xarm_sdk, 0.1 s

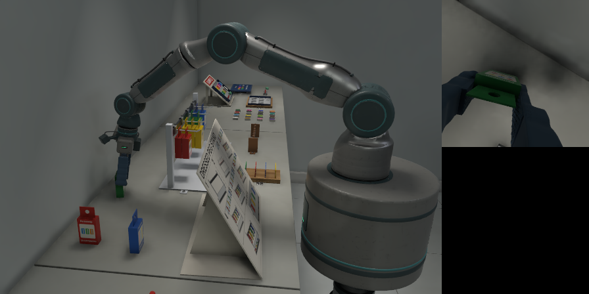R 767 -5 56, 14 5 -99, 38 -92 0, 49. Base. Camera 127 1090 611, 25 -90 -34, -96 -27 1
arm.set_servo_cartesian([767.1, -4.6, 55.9, 179.8, -8.8, 22.4])
arm.set_gripper_position(463)
base.move(0.0, 0.0, 0.0)

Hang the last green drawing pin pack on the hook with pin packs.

arm.set_servo_cartesian([767.1, -5.3, 67.7, 179.8, -8.8, 22.4])
arm.set_gripper_position(370)
base.move(0.1, 0.0, 0.0)
